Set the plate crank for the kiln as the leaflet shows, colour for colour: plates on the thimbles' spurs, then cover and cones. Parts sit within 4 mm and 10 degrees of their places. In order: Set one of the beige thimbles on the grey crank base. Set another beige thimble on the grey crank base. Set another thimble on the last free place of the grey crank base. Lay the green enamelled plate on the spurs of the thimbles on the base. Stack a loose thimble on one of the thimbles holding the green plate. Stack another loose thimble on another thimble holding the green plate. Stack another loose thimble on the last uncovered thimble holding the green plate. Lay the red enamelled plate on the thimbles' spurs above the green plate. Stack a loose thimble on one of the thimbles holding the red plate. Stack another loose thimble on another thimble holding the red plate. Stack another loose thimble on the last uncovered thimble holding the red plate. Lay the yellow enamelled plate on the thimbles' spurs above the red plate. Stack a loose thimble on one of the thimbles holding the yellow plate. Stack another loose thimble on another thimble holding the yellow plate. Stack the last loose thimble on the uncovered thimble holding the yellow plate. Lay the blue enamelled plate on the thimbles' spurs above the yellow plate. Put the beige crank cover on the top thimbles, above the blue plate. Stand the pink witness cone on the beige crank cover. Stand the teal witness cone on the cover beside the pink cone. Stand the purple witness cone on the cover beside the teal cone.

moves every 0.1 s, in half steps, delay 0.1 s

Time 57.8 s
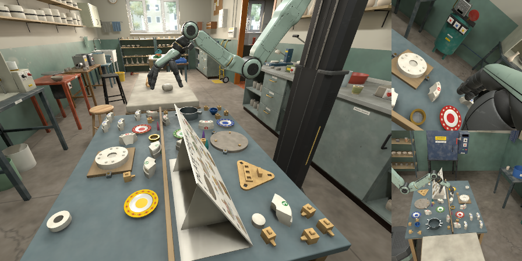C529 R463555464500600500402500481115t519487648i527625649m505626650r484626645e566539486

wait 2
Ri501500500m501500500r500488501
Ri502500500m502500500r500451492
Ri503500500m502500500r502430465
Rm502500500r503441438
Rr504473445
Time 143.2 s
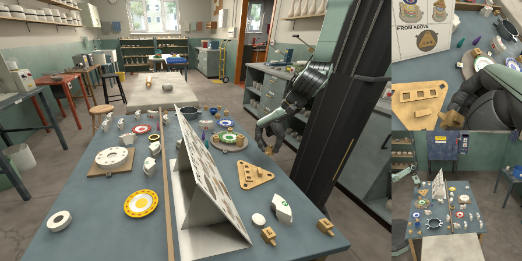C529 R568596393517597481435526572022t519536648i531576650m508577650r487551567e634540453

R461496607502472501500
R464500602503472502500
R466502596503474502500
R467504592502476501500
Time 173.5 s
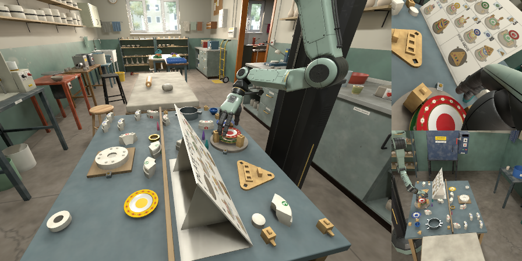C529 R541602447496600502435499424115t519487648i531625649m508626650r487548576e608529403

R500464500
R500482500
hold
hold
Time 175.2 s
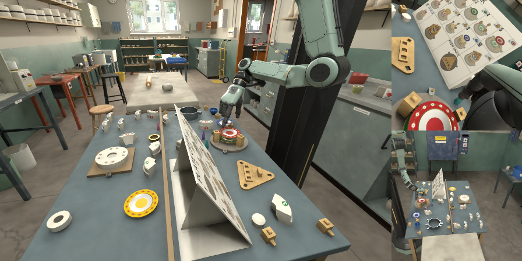C529 R541593449497600502431499428075t519490648i519617651m508552590r487549579e607528401

R501482554500550500500t500510500i500494499
R500480561498556499500t500510500
R501478562498556499500t500510500
R502478565501556498500t500511500i500498499
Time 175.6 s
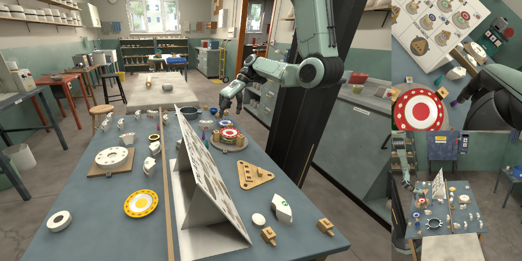C529 R542589461498600502409499460058t520503649i519608651m508552590r487549579e597528396

R500480564500556497500t500511500i500494500
R501480562498556499500t500510500i500491500
R503478564500556500500t500510500i500490500
R500478564501556498500t500509500i500490500
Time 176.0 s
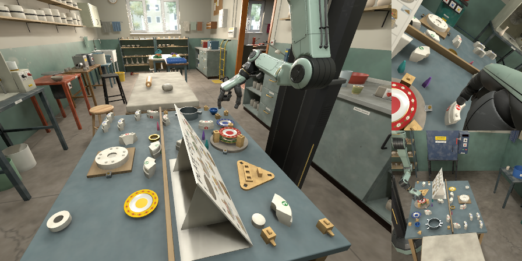C529 R542584475499600501400499502041t520516649i519601650m508552590r487549579e590528395

R500478564501558498500t500508500i500490500
R500478564500558500500t500502500i500494500
R500478564500556500500t500502500i500495500
R501480562502554501500t500500499i500496499
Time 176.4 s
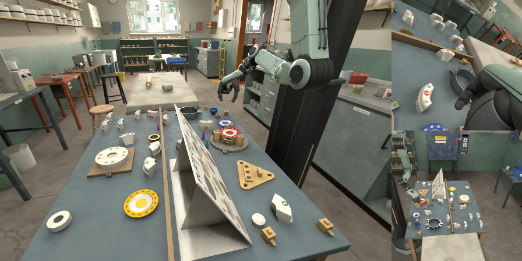C529 R543580489500600500411500545028t519524649i519591650m508552590r487549579e590529396

R501480559502552501500t500508498i501490498m500500498r500500498
R499484547501542498500t500501500i500497500m500501500r500500501
R499490531501528498500t500504500i500495500m500500499r500500499
R500494516503514500500t500497501i499503501m500500501r500500501
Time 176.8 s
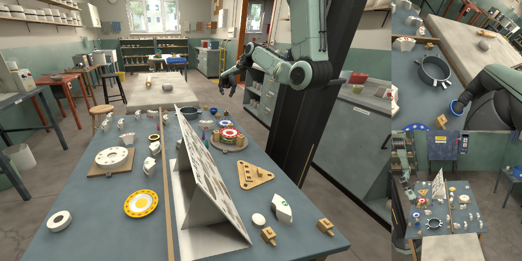C529 R543576501500600500432500573022t519528648i520585650m508552589r487548579e593531401

Rm500500501
R498500499500500500500
hold
hold
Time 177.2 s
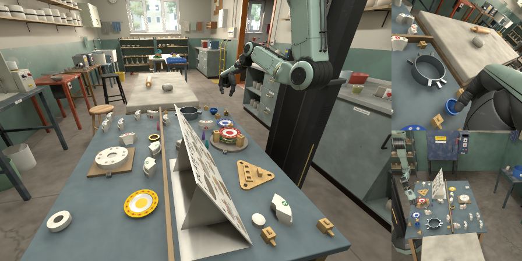C529 R543575502499600500435500576024t519526649i519587650m508552589r487548579e594531402

R491508516500504500500
R483520535500510500500
R471530557501516498500
R464538575501522498500
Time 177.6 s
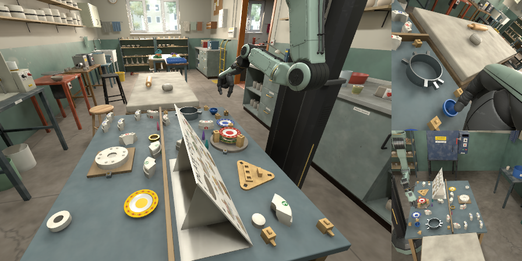C529 R541578508500600500439500579025t519526649i519587650m508552589r487548579e594533406

R458542585500524500500
R458544588500524500500
R456546589502526501500
R456546587502526501500
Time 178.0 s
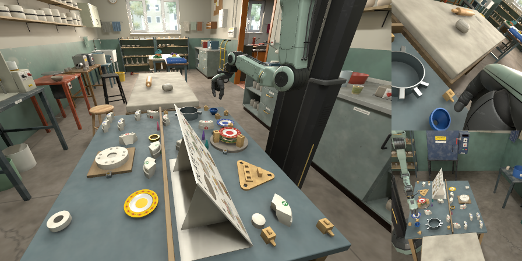C529 R532588527500600499454501589025t519526649i519587650m508552589r487549579e590538424

R458544588501526498500
R458544588501524498500
R458542585503524500500
R461540578503522500500
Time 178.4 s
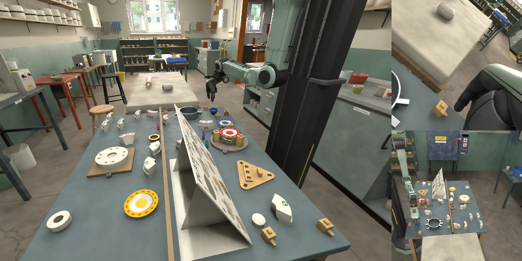C529 R522598546500600499472501596025t519526649i519587650m508552589r487549579e580540443

R471530560502518501500
R481520540502512501500
R491510519503506500500
hold
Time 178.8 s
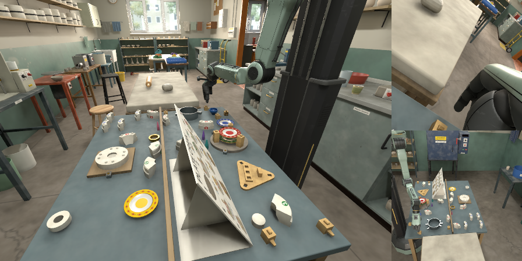C529 R517604558500600499484501599025t519526649i519587650m508552589r487549579e572539456

hold
hold
R500500500
hold
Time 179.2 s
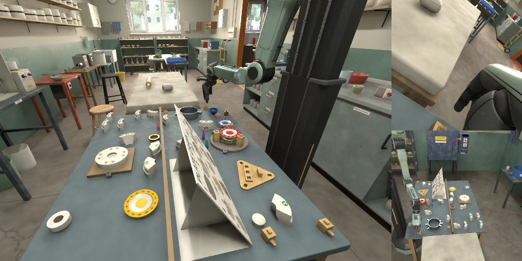C529 R517604558500600500484500599025t519526649i519587650m508552589r487549579e571539457

hold
R500518497t500503500i500496500
R500540497499502502500t501506499i501493499m500500499
R501554498t500501500i500498500m500500501
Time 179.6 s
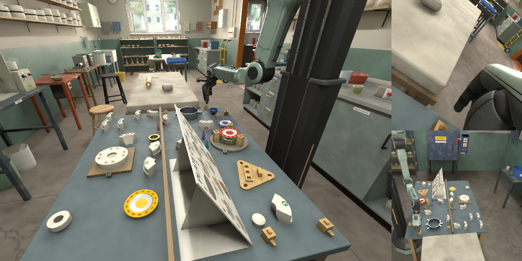C529 R517607558500600500484500599022t520527649i520585650m508552589r487549579e571539457

R500556500t500503500i500496500m500501500
R500544500t500508499i501491498m500500498r500500497
R501528498t500499500i500499500m500501500r500500501
R501514498500500500500t500498500i500503500m500500501r500500501
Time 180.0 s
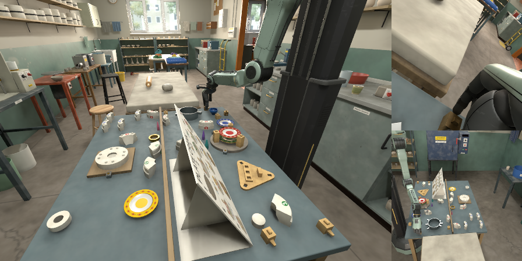C529 R517618558500600500485500599012t520533648i521578649m508553588r487549578e570538459

Rt499495501i499506501
hold
Rt500499500
Rt500503500i500499500
Rt500506500i500495500
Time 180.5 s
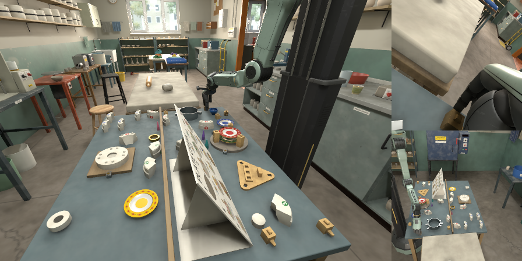C529 R517619558500600500485500599020t519529649i520583650m508553590r487549580e570538459

Rt500505500
Rt500505500i500495500
Rt500504500i501495500
Rt500504500i501495500
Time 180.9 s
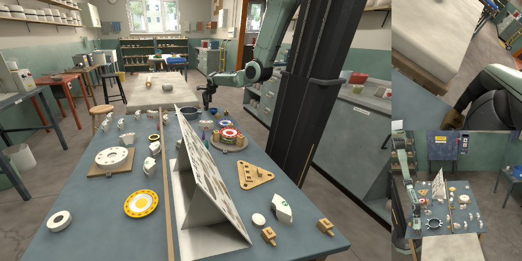C529 R517619558500600500485500599012t519534649i520578650m508553590r487549580e570538459

Rt500502499i500497499
Rt501508498i501492498m500500497r500500498
Rt501513496i502487496m500499496r500500496
Rt501515496i502486496
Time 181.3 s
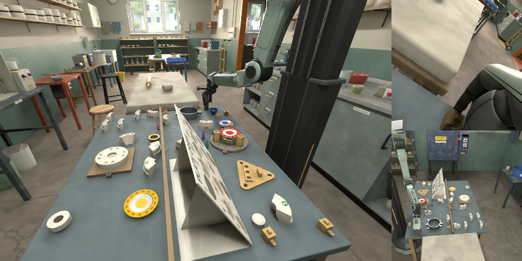C529 R517619558500600500485500599010t520535649i521576650m508553588r487549579e570538459

R500496500t501516496i502485496m500500496r500500496
R500476500m500500496r500500497
R501452496500498500500t502515496m500500496r500500497
R506430481500490500500m500500496r500501497
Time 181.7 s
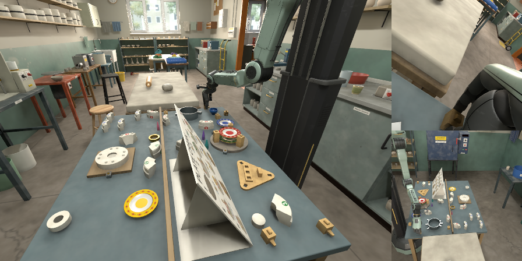C529 R517615558500600500485500599008t519536648i521576650m508552583r487549574e570538458

R512418462500482500500
R518430434500470500500m500500496r500501497
R528454405498456499500
R534474389498448499500m500501497r500501497
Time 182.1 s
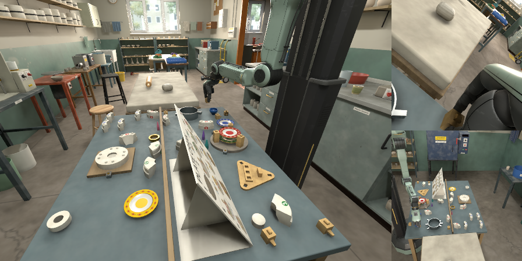C529 R520600547500600500467500594009t519536648i521576650m508552579r487550570e577540448

R535488384499446502500
R535496384499444502500
R533498386497444500500m500501499r500501499
R533498386497446500500
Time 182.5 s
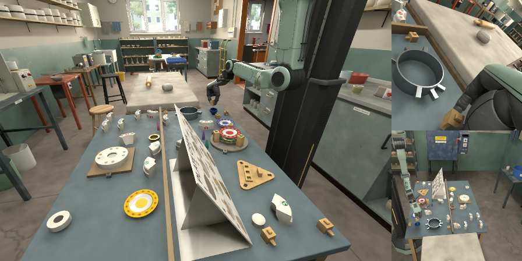C529 R527597521500600501432500573009t519536648i521576650m508554576r487551568e588539427

R535498384497446500500
R534498381497444500500
R533498383497444500500
R533498383497444500500
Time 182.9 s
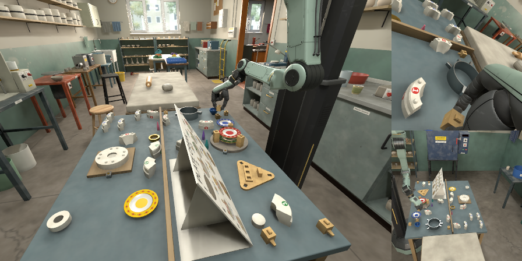C529 R534596495500600501408500539009t519536648i521576650m508554576r487552567e593534409

R535498384497444500500
R535498384498444499500
R535496384498446499500
R536498383497446500500
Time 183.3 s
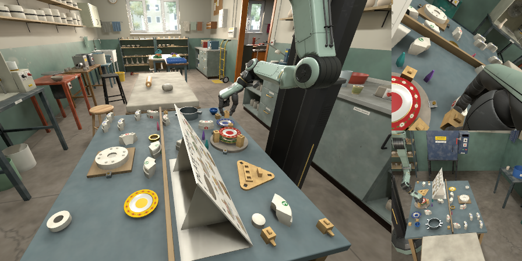C529 R541595470501600502400501497009t519536648i521576650m508554576r487552567e594528394

R534498381497444500500
R532498387496446499500
R533498396496450499500
R528498413498458499500
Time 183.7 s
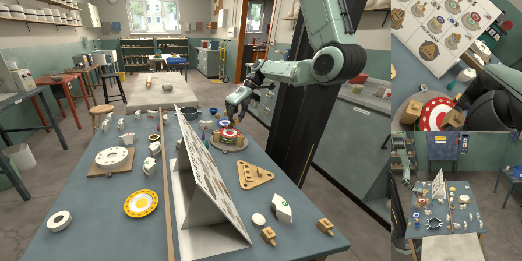C529 R548594444500600501409500458009t519536648i521576650m508554576r487552567e599519383

R519498432498468499500
R511500460497482500500
R505500486497494500500
hold
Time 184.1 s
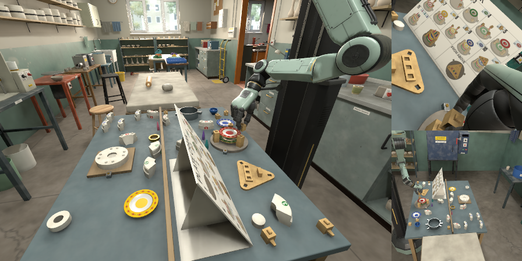C529 R552593432500600500420500440009t519536648i521576650m508554576r487552567e615514382

hold
hold
hold
hold
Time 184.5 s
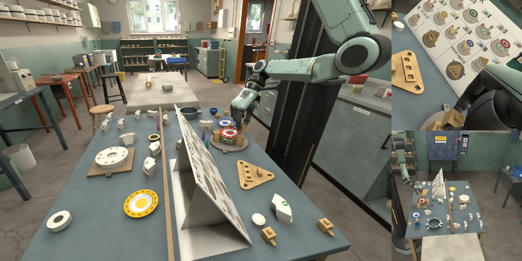C529 R552594432500600500420500440009t519536648i521576650m508554576r487552567e615514383

hold
hold
hold
R501502498
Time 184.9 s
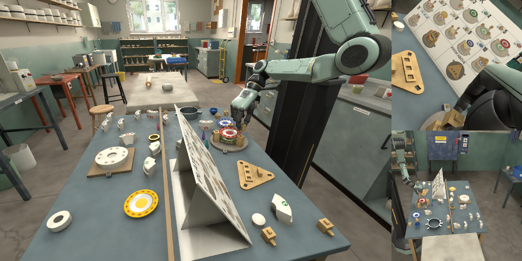C529 R552594432500600500420500440009t519536648i521576650m508554576r487552567e615514383

R501514498499498502500
R501524498497498503500
R500526500
R500526500
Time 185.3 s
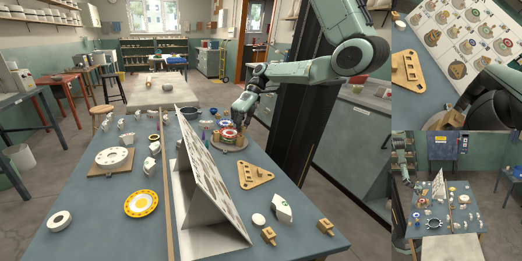C529 R552597432499600499420498440009t519536648i521576650m508554576r487552567e611515382

R502522501
R502516501
hold
R499502502
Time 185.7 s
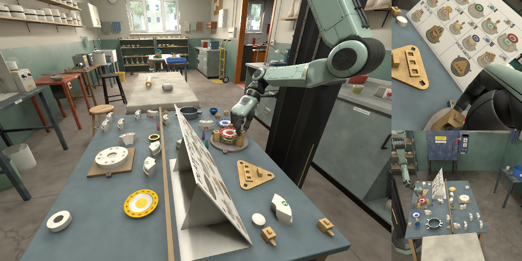C529 R552602432499600499420498440009t519536648i521576650m508554576r487552567e609516382

hold
R500500500t503515496i502485495
hold
hold
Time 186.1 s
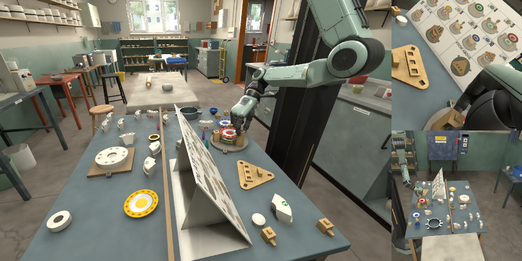C529 R552602432499600499420498440009t520536649i521576650m508554576r487552567e610516383

Rt501508498i501492498
Rt499500500i500500501
Ri500501500
Rt500499500
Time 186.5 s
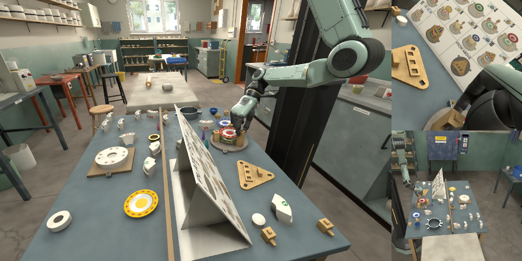C529 R552602432499600499420498440011t519535649i520577651m508554576r487552567e610516382

Rt500499500i500500499
Rt500499500i500501500
Rt500495500i499505500m500500501r500500501
R500498500t501491500i499509500m500500502r500498506
R500486500t500492500m500498509r500497508
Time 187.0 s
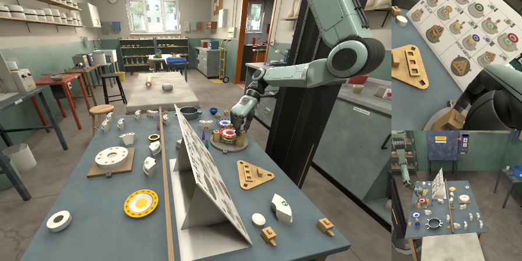C529 R552602432499600499420498440017t519532649i520581650m508554576r487551568e610516382

R500470500m500498509r500497508
R500452500t500499500m500499509r500499506
R500444500m500500503r500500504
R500452500m500500503
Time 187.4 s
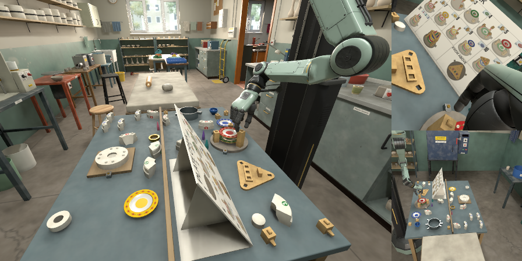C529 R552594432499600499420499440025t519525649i520587650m508552586r487548578e610515381

R500466500m499500503
R500482500r500500501
hold
hold
